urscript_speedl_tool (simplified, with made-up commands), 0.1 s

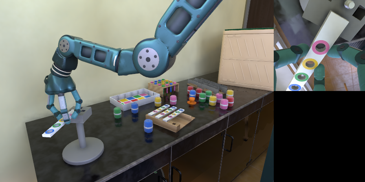R -250 272 548, 7 100 -7, 98 -8 -19, 31, tips 0 -27 152, 19 11 151, -20 11 152. Base. Camera 475, -1 32 95, 100 4 0

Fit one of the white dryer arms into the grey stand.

speedl(in_tool([-0.001, 0.002, 0.006, 0.00, 0.00, 0.00]), a=5)
rq_move(228)
set_thumb([0.000, 0.000, 0.000])
set_index([0.004, 0.007, -0.009])
set_middle([0.000, 0.000, 0.000])
set_base([0.000, 0.000, 0.00])
